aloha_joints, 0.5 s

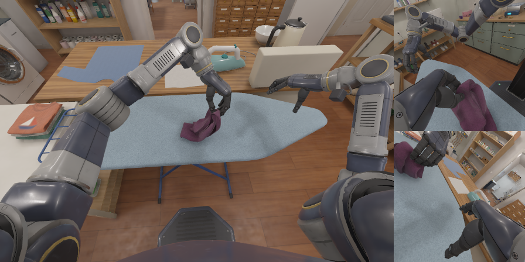R joints 68 57 -43 87 79 -92 -39, 497 -369 366, 13 11 -99, 75 64 17, 96, tips 15 -12 123, 21 106 124, 4 106 125, -13 107 121, -28 101 104. L joints -4 82 -64 49 108 -98 -47, 445 -97 379, -33 11 -94, 33 95 0, 1, tips 15 -44 123, 20 -63 124, 4 -58 127, -13 -54 122, -28 -57 109. Torso joints 556. Base. Camera 105 -8 769, 56 -4 -83, -8 -100 0
[-0.063, 1.433, -1.112, 0.847, 1.881, -1.706, -0.816, 0.01, 0.015, -0.044, 0.123, 0.020, -0.063, 0.124, 0.004, -0.058, 0.127, -0.013, -0.054, 0.122, -0.028, -0.057, 0.109, 1.188, 0.996, -0.745, 1.517, 1.387, -1.604, -0.688, 1.00, 0.015, -0.012, 0.123, 0.021, 0.106, 0.124, 0.004, 0.106, 0.125, -0.013, 0.107, 0.121, -0.028, 0.101, 0.104, 0.556, 0.000, 0.000, 0.000]

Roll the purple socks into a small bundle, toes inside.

[0.073, 1.288, -1.059, 0.935, 1.928, -1.664, -1.142, 0.00, 0.020, -0.079, 0.103, 0.020, -0.046, 0.118, 0.005, -0.043, 0.119, -0.013, -0.054, 0.122, -0.028, -0.057, 0.109, 1.188, 0.996, -0.745, 1.518, 1.387, -1.604, -0.688, 1.00, 0.015, -0.012, 0.123, 0.021, 0.106, 0.124, 0.004, 0.107, 0.125, -0.013, 0.106, 0.122, -0.029, 0.105, 0.102, 0.556, 0.000, 0.000, 0.000]
